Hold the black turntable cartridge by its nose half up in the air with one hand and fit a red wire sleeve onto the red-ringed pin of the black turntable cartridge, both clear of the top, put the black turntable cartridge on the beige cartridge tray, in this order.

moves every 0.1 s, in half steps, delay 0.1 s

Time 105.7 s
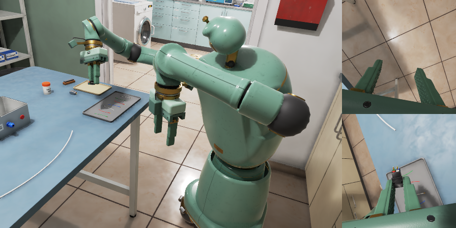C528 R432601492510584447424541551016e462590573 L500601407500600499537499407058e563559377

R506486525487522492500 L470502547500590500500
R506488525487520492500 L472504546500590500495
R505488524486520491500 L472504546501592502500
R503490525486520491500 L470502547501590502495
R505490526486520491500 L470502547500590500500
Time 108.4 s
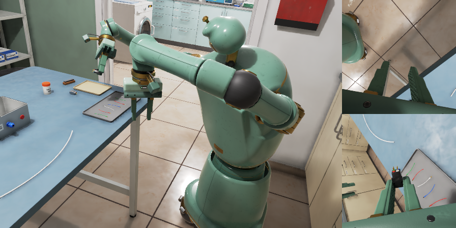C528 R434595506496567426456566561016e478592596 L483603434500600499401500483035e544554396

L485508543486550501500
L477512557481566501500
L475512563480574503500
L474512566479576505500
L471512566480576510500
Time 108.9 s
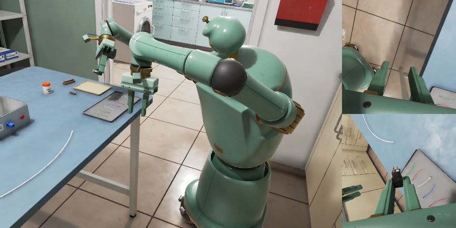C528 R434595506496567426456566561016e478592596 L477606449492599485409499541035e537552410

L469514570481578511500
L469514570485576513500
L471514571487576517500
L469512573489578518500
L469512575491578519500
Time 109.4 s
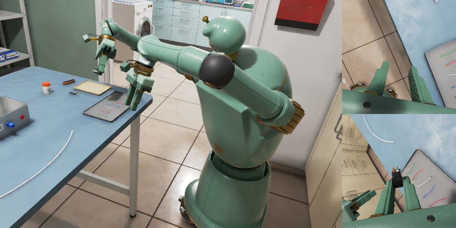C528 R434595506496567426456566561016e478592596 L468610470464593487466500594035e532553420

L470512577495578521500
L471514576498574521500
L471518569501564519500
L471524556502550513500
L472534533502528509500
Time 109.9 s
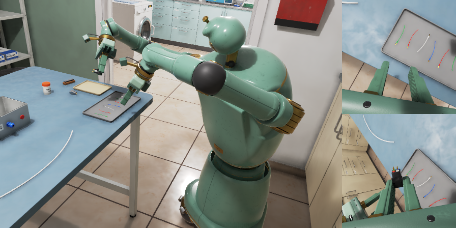C528 R434595506496567426457566561016e478592596 L461615486450586510520500598035e528561421

L472540516502510503500
L478534507
L484524502501500502500
L493512500
hold
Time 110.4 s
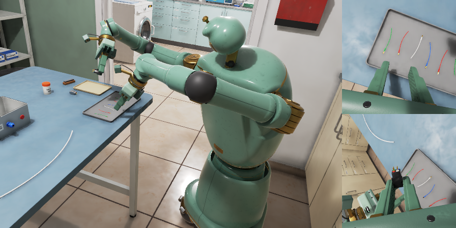C528 R434595506496567426456566561016e478592596 L455623489449585513525500597035e525567423

hold
L492502503500498500495
L485508506500498500486
L479514508
L474516509501500502497
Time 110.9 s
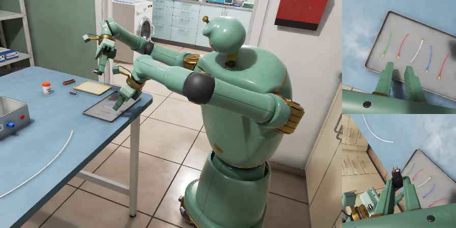C528 R434595506496567426457566561016e478592596 L452625490449585512524500597021e524569426

L475514506
L481510504
L486508501
L490506500
L496502501
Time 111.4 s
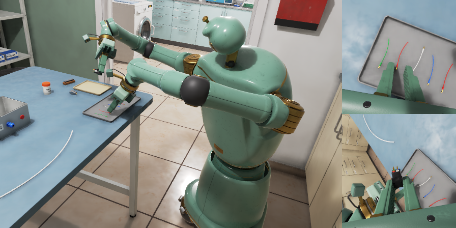C528 R434595506496567426456566561016e478592596 L447628491449585513524500597018e522573429

L498498501500500500497
hold
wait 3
L500500500
L497502500498500501500
L496504501
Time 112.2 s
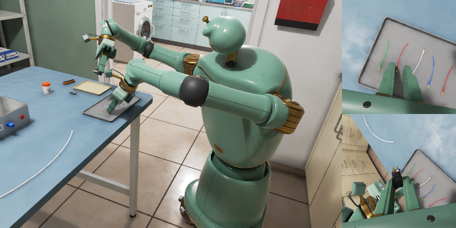C528 R434595506496567426456566561016e478592596 L446628491449585513524500597015e522573430

L494504502
L493502500
L493502500
L494504502
L494504502
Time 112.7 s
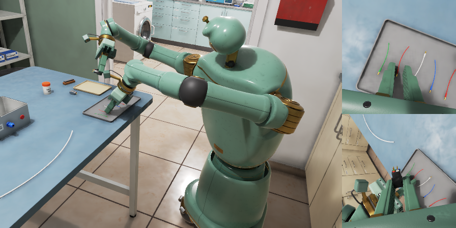C528 R434595506496567426456566561016e478592596 L444629491448585512524500597015e521574431

L493504500
L493502500
L503498500
hold
hold
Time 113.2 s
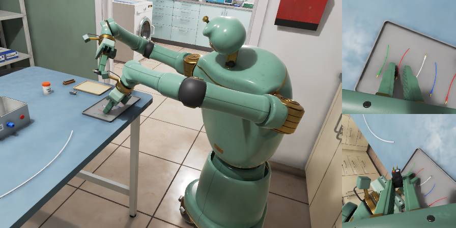C528 R434595506497567426456566561016e478592596 L444630491448585512524500597015e521575432

L500500500
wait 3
L500498500
L500498500500500500485
hold
L500498500
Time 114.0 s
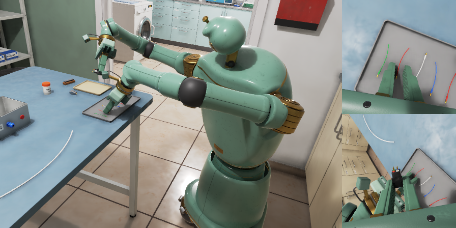C528 R434595506496567426457566561016e478592596 L443630491449585512524500597001e521575432

hold
hold
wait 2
L503496500
L504492499
L509488498
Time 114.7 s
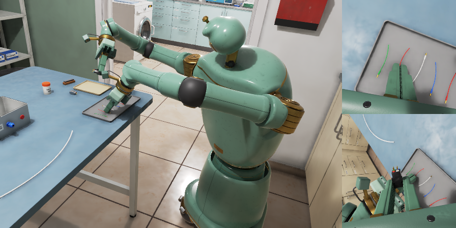C528 R434595506496567426456566561016e478592596 L443629491448585512524500597001e521575432

L512482499
L515474497
L522466496
L525460494
L525460494
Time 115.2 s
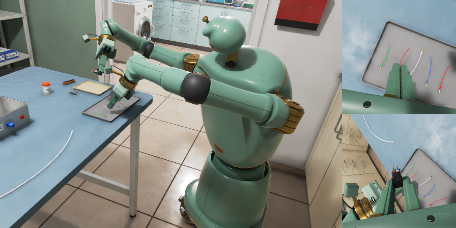C528 R434595506497567425456566561016e478592596 L448622490448585512524500597001e523569428

L522466496
L516476498
L509488498
hold
hold
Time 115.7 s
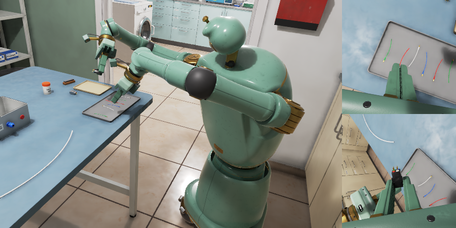C528 R434595506496567426457566561016e478592596 L451617489448585512524500597001e525565426

hold
R517496485498502494500 L495486494512496499500
R533494468493504488500 L489468486523490498500
R554492445490508480500 L481446471538484497500
R571488428487510472500 L474430465552478496500
R581486418485510469500 L469422458559476496500
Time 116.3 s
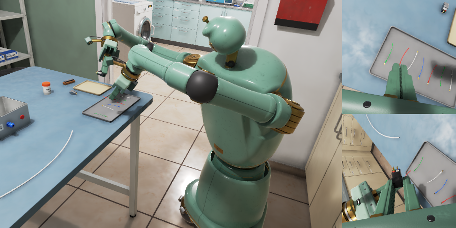C528 R442594497500563422467573559016e476592594 L448608485448582525515479597001e526567417

R581486418485510469500 L469422458559476496500
R574488425486510471500 L477426465552478496500
R564488435487508475500e481500474 L487436469545480497500
R542492459491504484500 L507460482529488499500
R521494482497502492500 L524482495514494499500
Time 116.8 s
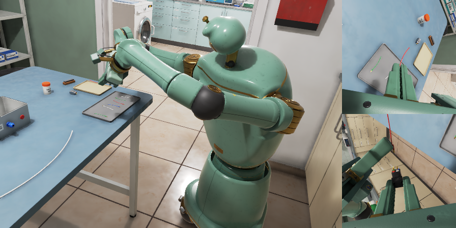C528 R460591477508552415492585551016e471593588 L442590475444566549494437578001e529572406

R506498495 L527494503
L520498503
L511500502
hold
L503498500
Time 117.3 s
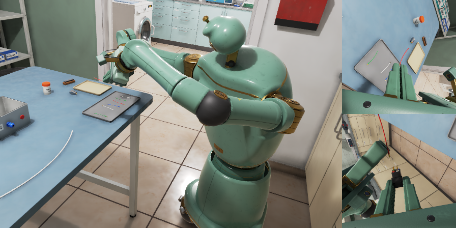C528 R462591476508551415494586551016e470593588 L446589475443565551493435575001e531572402

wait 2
L504498502
L507498502500498503500
R503498500 L508498501
L510498500500498503500
L511498502
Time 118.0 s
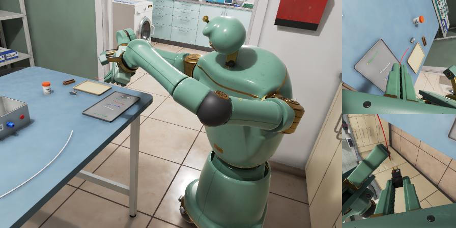C528 R462591476508551415494586551016e470593588 L448589475442564550493435575001e532572401

L510498503
L507500502
L506500501
hold
hold
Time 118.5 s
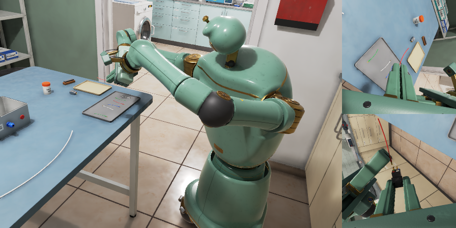C528 R462591476508551415494586551016e470593588 L450589475441564550493435575001e533572400

hold
L503498500
L506498501
L506498501
L506498501
L506498501
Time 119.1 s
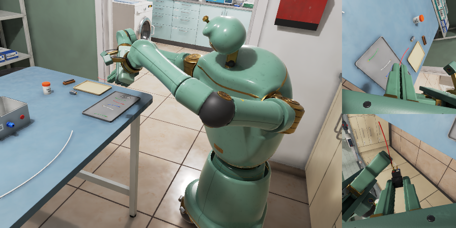C528 R462591476508551415494586551016e470593588 L450589475441564550493435575001e533571400

hold
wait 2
L503498500
L506498501
L508498501
L508498501
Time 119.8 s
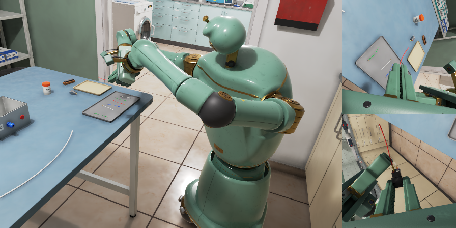C528 R462591476508551415494586551016e470593588 L451589475441564550493435575001e533571399

L508498501
L508498501500500500500
L508498501
L508498501
L510498503
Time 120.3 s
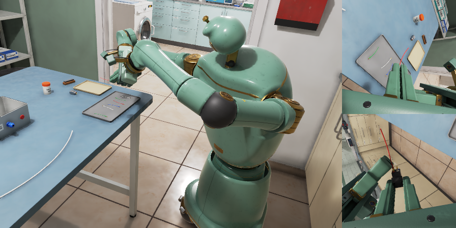C528 R462591476509551415494586551016e470593588 L452589475441563549493435575001e534571398

L511498502
R500498500500500500500 L501498502500500500500
hold
hold
hold
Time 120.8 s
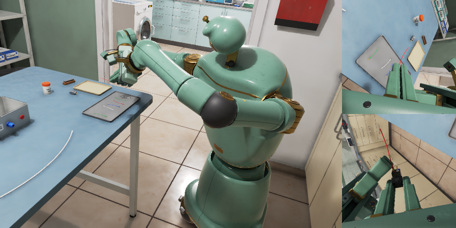C528 R462591476509551415494586551016e470593588 L452588475440563549493435576001e534571398

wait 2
L501500502500502500510
L501500502500502500506
L502498499500500500505
L502494496
L502490493500500500505
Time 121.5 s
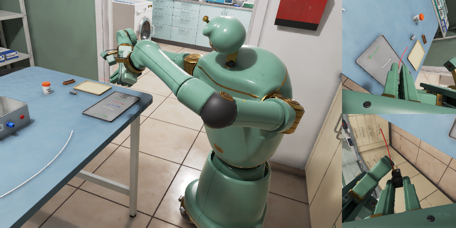C528 R462591476509551415494586551016e470593587 L452589475441563550493435576016e534571398

R501500502 L501480484
R499502508503500500500 L498466474500500500507
R489508525511502502500 L497450465
R476518548521502502500 L494440462500500500509
R462528573530502503500 L489432458
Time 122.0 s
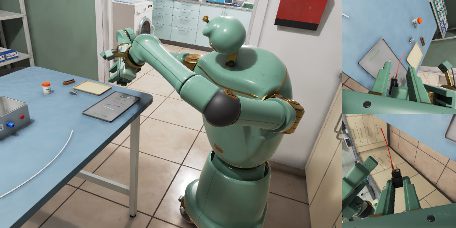C528 R460592480508556417494583556016e472592590 L452580469441564550493435576038e536567397

R452536587537502503500 L488428459500500500503
R450538594540502503500 L492444469
R450538597541504502500 L496464481
R450538597541504502500 L497482492
R450536597541502502500 L499494498
